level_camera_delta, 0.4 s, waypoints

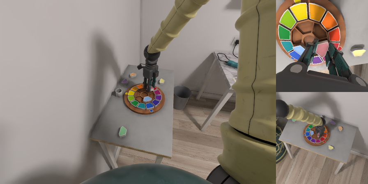R 74 529 597, 0 100 -1, 68 0 74, 33. Base. Camera 608, 0 70 71, 100 0 0

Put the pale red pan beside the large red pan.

R500504500500500500492 B500500500
